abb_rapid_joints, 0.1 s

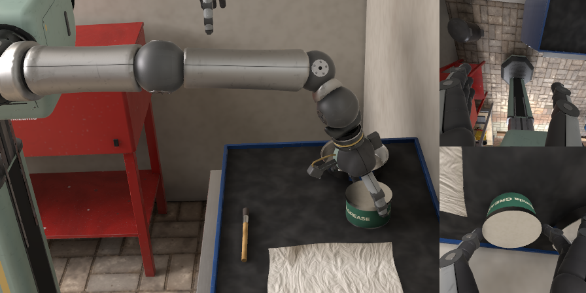R joints 98 16 -127 31 -56 35 7, 799 -288 57, 28 13 -95, -37 93 2, 94, tips 0 -57 145, 23 103 129, 0 54 147, -23 103 129. L joints 147 21 -120 104 -73 49 -104, 473 109 297, 0 0 -100, 0 -100 0, 126, tips 0 76 145, 23 -74 147, 0 -74 147, -23 -74 147. Torso joints 786. Camera 638 -1482 953, -9 84 -54, 100 6 -8
T_ROB_R: MoveAbsJ [98.5,15.8,-127.5,31.0,-56.0,34.9,7.2], vmax, fine, tool0;
T_ROB_R: g_MoveTo 93.5;
T_ROB_R: Set_thumb [0.0,-57.3,144.7];
T_ROB_R: Set_index [23.0,102.5,129.1];
T_ROB_R: Set_middle [0.0,53.9,146.6];
T_ROB_R: Set_ring [-23.0,102.6,129.1];
T_ROB_L: MoveAbsJ [147.1,21.0,-119.7,103.8,-72.8,49.3,-103.8], vmax, fine, tool0;
T_ROB_L: g_MoveTo 126.1;
T_ROB_L: Set_thumb [0.0,75.8,144.9];
T_ROB_L: Set_index [23.0,-74.1,146.5];
T_ROB_L: Set_middle [0.0,-74.1,146.5];
T_ROB_L: Set_ring [-23.0,-74.1,146.5];
Set_torso [785.9];

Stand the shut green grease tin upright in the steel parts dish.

T_ROB_R: g_MoveTo 87.3;
T_ROB_R: Set_thumb [0.0,-53.8,145.7];
T_ROB_R: Set_index [23.0,101.5,130.1];
T_ROB_R: Set_middle [0.0,46.8,147.6];
T_ROB_R: Set_ring [-23.0,101.6,130.1];
